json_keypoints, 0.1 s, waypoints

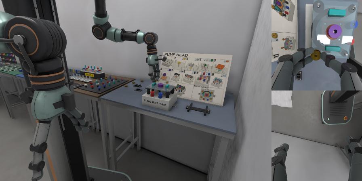R 182 -289 138, 0 0 -100, 0 100 0, 126, tips 0 -75 146, 12 74 147, -12 74 147. L 324 332 129, 12 -5 -99, -30 -95 1, 14, tips 0 16 145, 12 -14 146, -12 -16 146. Base. Camera 412 -512 374, -22 91 -35, 97 23 -2
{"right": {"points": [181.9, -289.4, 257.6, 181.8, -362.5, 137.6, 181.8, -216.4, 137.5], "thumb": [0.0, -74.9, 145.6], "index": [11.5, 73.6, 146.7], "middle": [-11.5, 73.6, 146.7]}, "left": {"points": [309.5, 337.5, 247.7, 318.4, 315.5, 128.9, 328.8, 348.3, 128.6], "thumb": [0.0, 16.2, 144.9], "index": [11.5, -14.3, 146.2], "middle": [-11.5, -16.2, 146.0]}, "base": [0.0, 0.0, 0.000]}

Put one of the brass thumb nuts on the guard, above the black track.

{"right": {"points": [181.0, -288.7, 257.9, 180.9, -361.8, 138.0, 180.9, -215.7, 137.9]}, "left": {"points": [309.4, 337.8, 246.3, 320.7, 322.3, 127.4, 326.7, 341.9, 127.2], "thumb": [0.0, 6.4, 141.1], "index": [11.5, -6.4, 143.3], "middle": [-11.5, -10.8, 144.2]}, "base": [0.2, 0.0, 0.000]}
